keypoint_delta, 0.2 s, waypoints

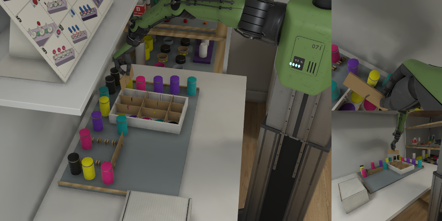R -168 1076 1468, 18 96 -22, -96 22 16, 0, tips 15 39 125, 21 53 125, 4 54 125, -10 40 66. Base. Camera 1293, 0 66 75, 100 0 0

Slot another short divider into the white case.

R511535482484509523484505524t500506498i500495498m499498499r500500501 B500500500
